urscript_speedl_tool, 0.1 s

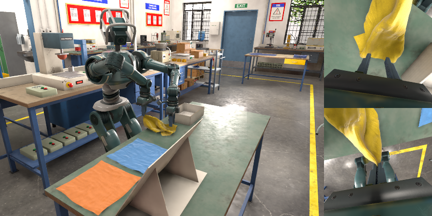R -114 523 1355, -8 100 5, -52 0 -85, 2. L 68 561 1295, 0 100 1, 33 0 94, 40. Base. Camera 621, 0 33 94, 100 -1 0

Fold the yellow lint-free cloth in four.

speedl(in_tool([0.000, 0.000, 0.000, 0.00, 0.00, 0.00]), a=5) # right
rq_move(248) # right
speedl(in_tool([0.000, 0.000, 0.000, 0.00, 0.00, 0.00]), a=5) # left
rq_move(161) # left
set_base([0.000, 0.000, 0.00])
